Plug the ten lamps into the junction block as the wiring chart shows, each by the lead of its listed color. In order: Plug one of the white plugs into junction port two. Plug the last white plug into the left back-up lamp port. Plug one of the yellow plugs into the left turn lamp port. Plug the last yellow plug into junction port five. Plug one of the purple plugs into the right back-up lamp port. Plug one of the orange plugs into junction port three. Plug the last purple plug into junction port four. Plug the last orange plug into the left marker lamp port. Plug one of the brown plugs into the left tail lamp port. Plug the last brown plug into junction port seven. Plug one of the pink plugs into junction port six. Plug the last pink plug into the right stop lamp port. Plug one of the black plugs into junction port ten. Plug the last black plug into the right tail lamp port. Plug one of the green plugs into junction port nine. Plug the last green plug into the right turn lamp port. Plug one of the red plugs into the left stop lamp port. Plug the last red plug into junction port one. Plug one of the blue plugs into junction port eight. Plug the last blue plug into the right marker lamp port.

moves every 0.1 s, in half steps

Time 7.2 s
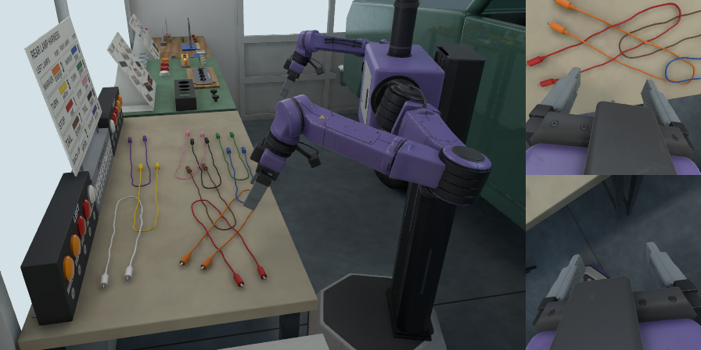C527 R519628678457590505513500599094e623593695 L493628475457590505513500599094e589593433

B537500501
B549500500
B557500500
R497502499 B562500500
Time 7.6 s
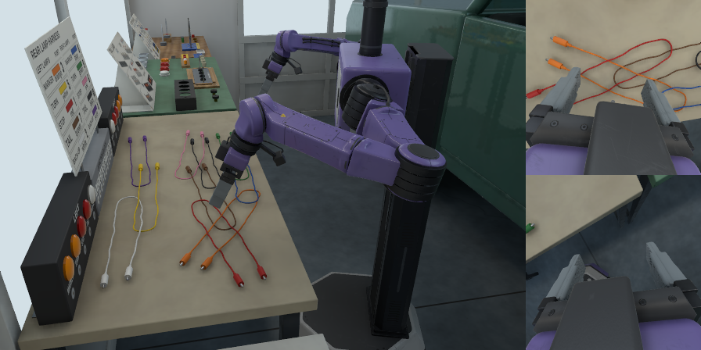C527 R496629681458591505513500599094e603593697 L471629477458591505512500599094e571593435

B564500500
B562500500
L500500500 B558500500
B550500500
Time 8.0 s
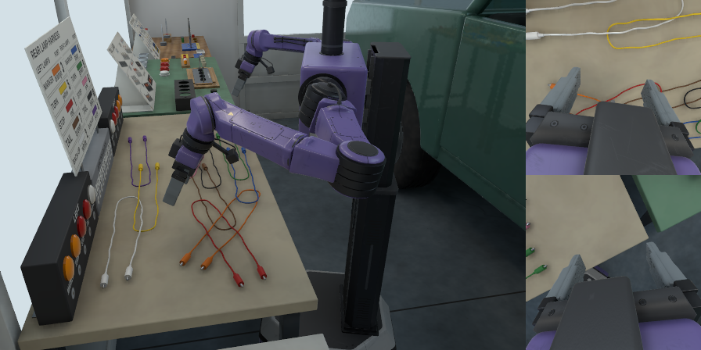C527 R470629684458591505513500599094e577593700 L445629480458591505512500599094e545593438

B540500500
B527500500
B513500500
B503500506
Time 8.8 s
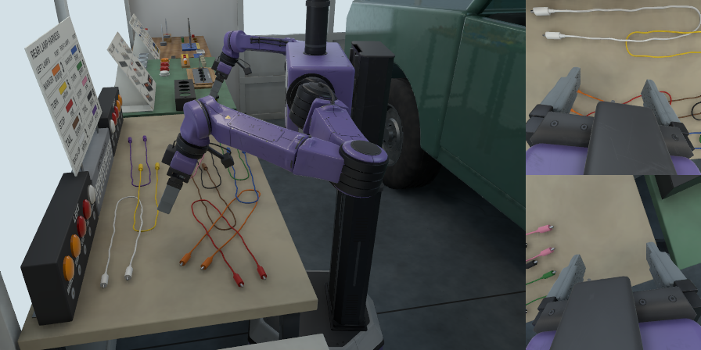C527 R448629673458591500500500600094e552593703 L448629468458591500500500600094e546593439

B500500566
B500500561
B500500551
B500500536
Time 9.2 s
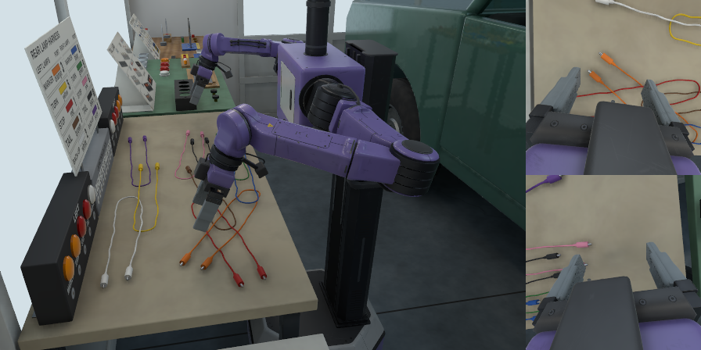C527 R432628655458591493483500599094e528592701 L467629452458590493483500599094e569593440

L497500502 B500500517
R501502502
R502500503 L498498504
hold
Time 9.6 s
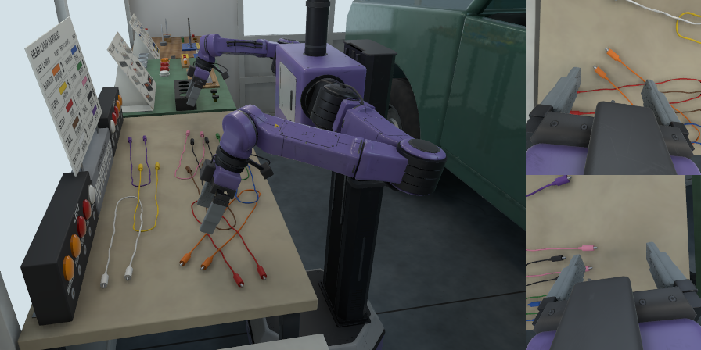C527 R431629653458591492482500598094e524593701 L469629451458591492482500598094e573593441

hold
hold
hold
L493502497500492500460
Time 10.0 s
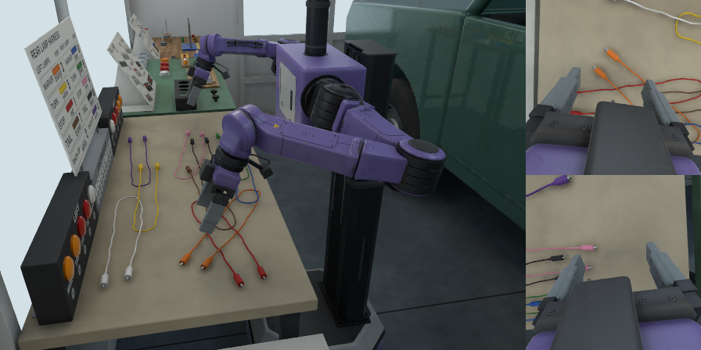C527 R431629653458591492482500598094e524593701 L468629452458591492482500598094e573593441

L485504495500484500460
L476508491499474503460
L468510489499466503472
L461512486499458503500
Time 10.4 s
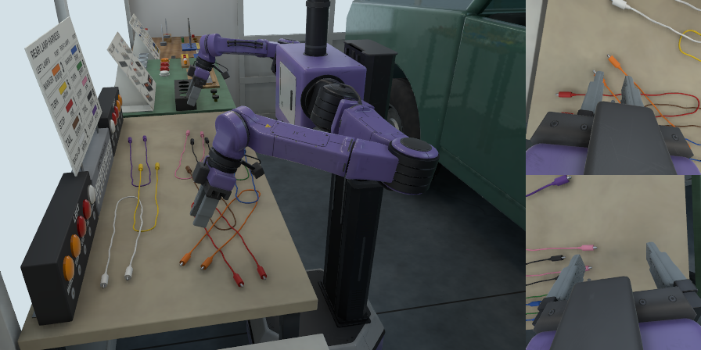C527 R431629653458591492482500598094e524593701 L464630450459590486467500594030e569591439

L458512485499454503500
L456514485499450503500
L456514485498450504500
L456514485497450502500
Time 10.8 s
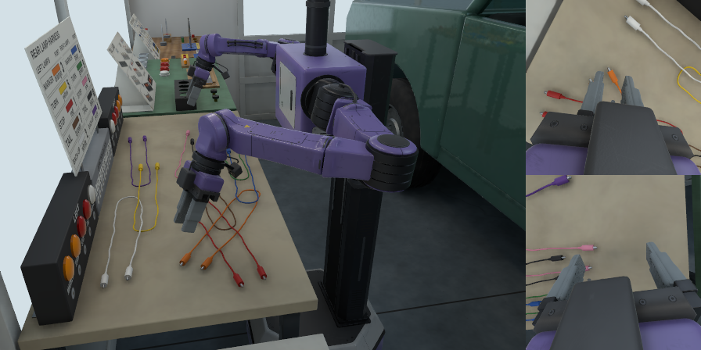C527 R431629653458591492482500598094e524593701 L457632447464590474442500581030e558588436

L457514484497450502500
L458514485497450502500
L458514485498450504500
L458514485498450504500
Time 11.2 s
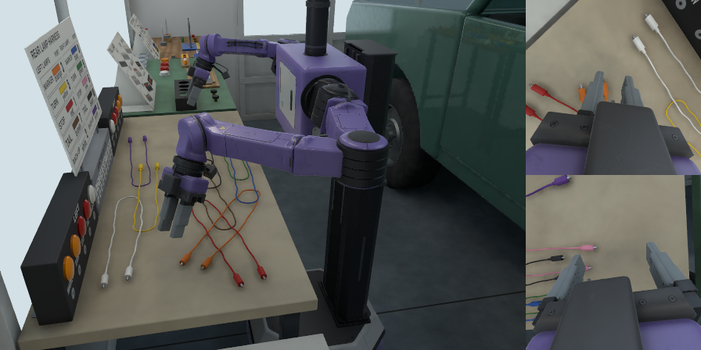C527 R431629653458591492482500598094e524593701 L450635445472589463421500561030e545586434

L458514485497450502500
L459514487497452502500
L459514487498452501500
L459514487498452501500
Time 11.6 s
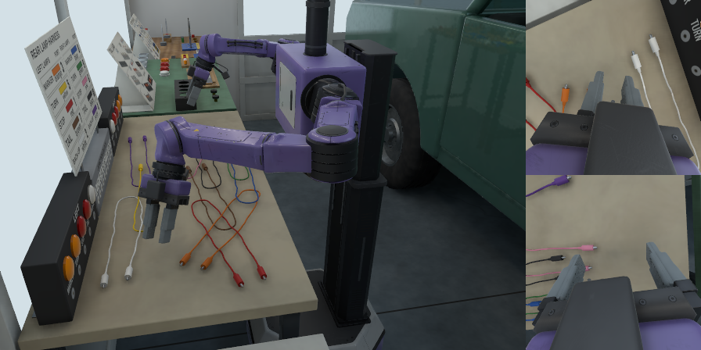C527 R431629653458591492482500598094e524593701 L443637442483588456407500536030e531583435

L459514487497450502500
L461514489497450502500e425492522
L461514489497450502500e427496526
L463512489498454501500e432496527
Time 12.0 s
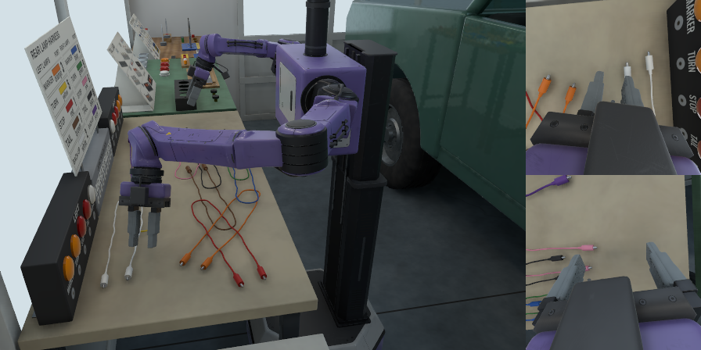C527 R431629653458591492482500598094e524593701 L436640440497587451400500507030e518582439

L466512490497458499500e433500529
L473508493497468499500e447500525
L481508495498476501500e465496519
L489504497498486501500e483498510
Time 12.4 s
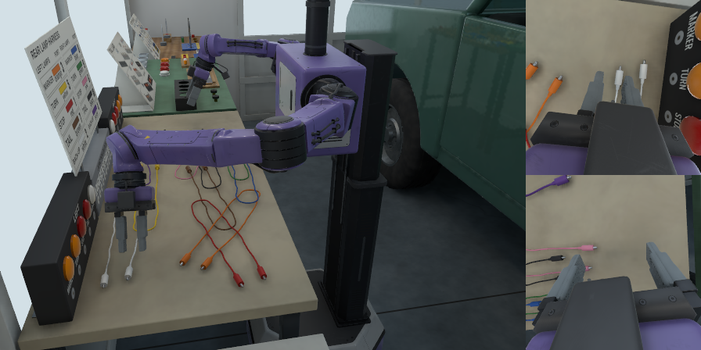C527 R431629653458591492482500598094e524592701 L432642439506587450401500488030e509582443

hold
hold
hold
hold
L490516503
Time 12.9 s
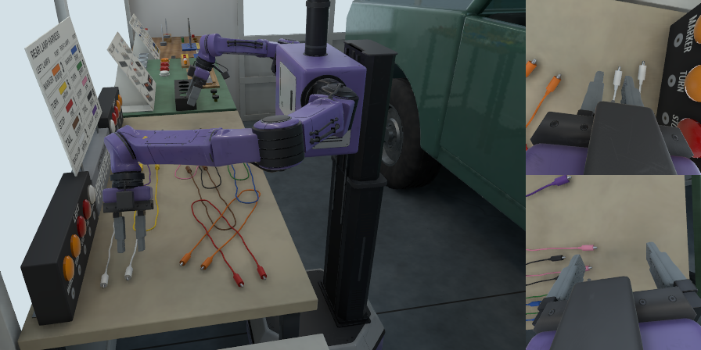C527 R431629653458591492482500598094e524593701 L431642439507586450401500487030e508581444

L480534505
L476550507
L479554508
L487546506
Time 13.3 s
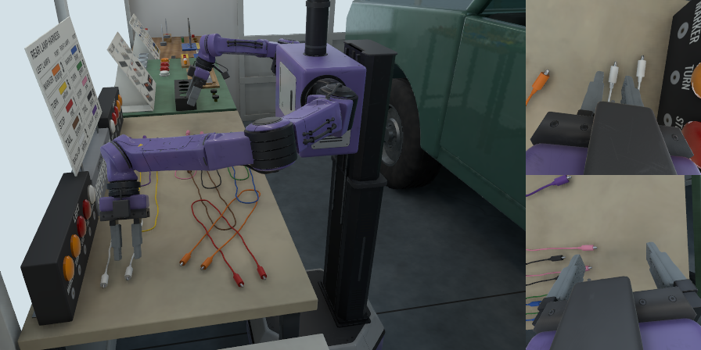C527 R431629653458591492482500598094e524593701 L428648440507586450401501486030e504583446

L494532501
L500518500
L500508500
hold
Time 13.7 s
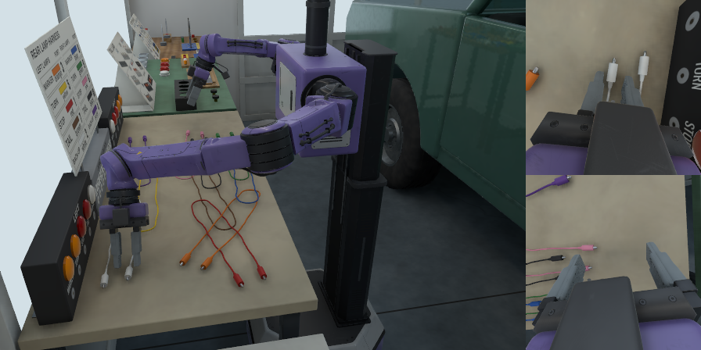C527 R431629653458591492482500598094e524593701 L427653440507586450401500487030e502585447

hold
L500500500500500500470
hold
hold
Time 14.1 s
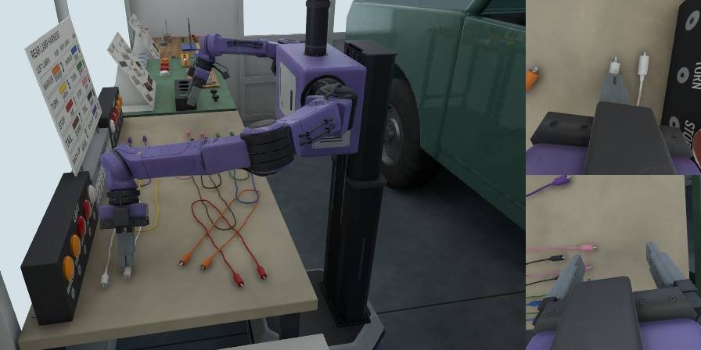C527 R431629653458591492482500598094e524593701 L427652440507586450401500487002e502585447

hold
hold
hold
L500498500
